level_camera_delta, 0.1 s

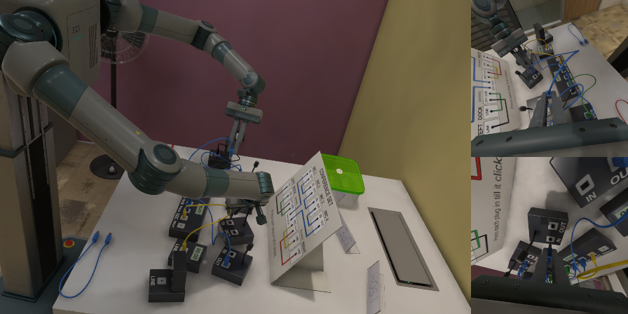R 120 853 1079, -19 82 55, -95 -1 -32, 11. L 99 723 1266, -18 82 -55, -95 0 31, 11. Base. Camera 949, 8 51 86, 99 -15 0

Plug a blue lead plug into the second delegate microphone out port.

R500510500500500499489 L499505499500500500489 B500500500
